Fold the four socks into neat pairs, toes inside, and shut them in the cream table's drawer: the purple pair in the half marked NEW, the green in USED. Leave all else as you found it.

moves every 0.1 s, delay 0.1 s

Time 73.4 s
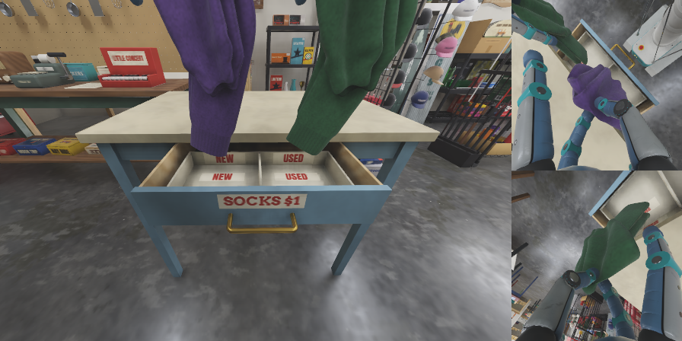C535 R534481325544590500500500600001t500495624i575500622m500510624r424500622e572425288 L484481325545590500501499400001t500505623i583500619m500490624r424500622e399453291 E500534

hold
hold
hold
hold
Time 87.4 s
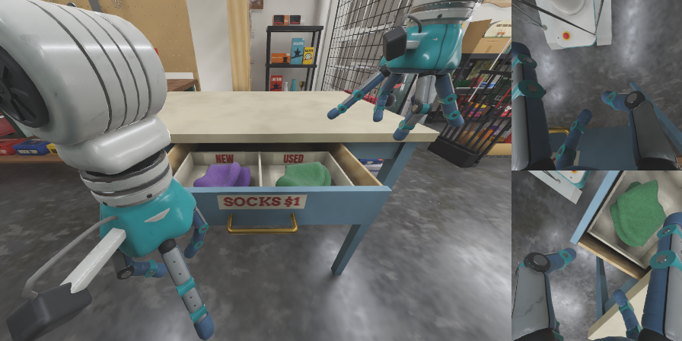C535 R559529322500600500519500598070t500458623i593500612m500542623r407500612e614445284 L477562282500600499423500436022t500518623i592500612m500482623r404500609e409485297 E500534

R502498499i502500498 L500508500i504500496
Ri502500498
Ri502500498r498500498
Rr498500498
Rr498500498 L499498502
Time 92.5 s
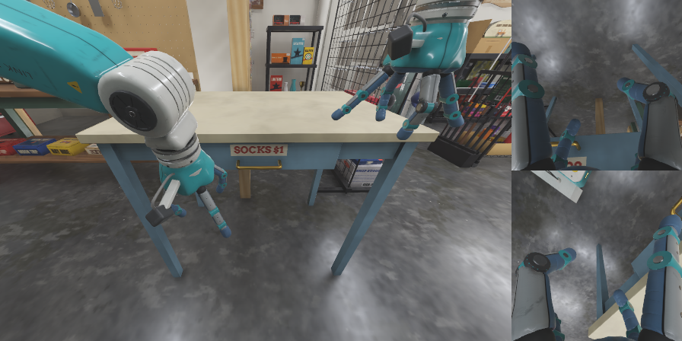C535 R560528322500600500518500598070t500458623i590500614m500542623r410500614e614445284 L477565313501597525423517438069t500542623i592500612m500459623r405500610e409484297 E500534

Lr497500498
L500499499i502500498
Lr498500498
hold
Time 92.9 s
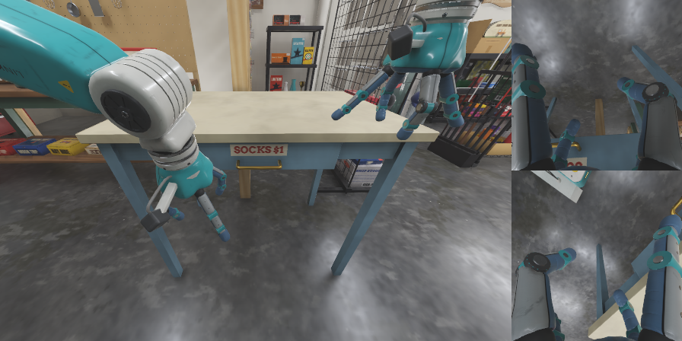C535 R560528322500600500518500598070t500458623i590500614m500542623r410500614e614445284 L477565312501597525423516438070t500542623i591500613m500459623r404500609e409484297 E500534

hold
hold
hold
hold
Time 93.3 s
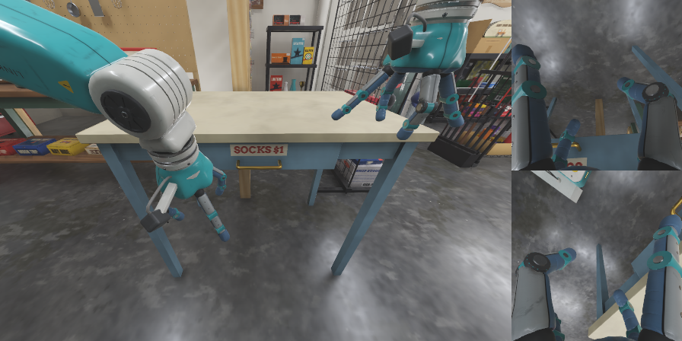C535 R560528322500600500518500598070t500458623i590500614m500542623r410500614e614445284 L477565312501597525423516438070t500542623i590500614m500459623r404500608e409484297 E500534

hold
hold
hold
hold
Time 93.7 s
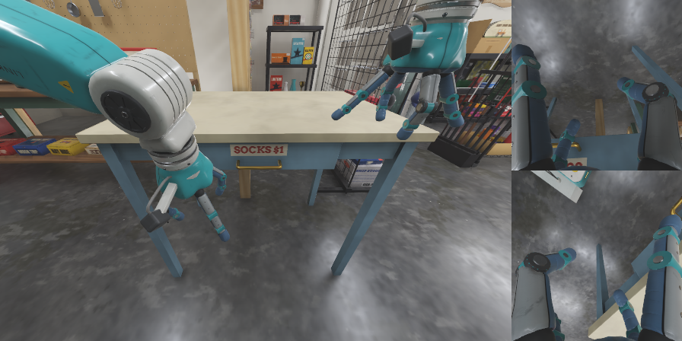C535 R560528322500600500518500598070t500458623i590500614m500542623r410500614e614445284 L477565312501597525423516438070t500542623i590500614m500459623r404500608e409484297 E500534

done
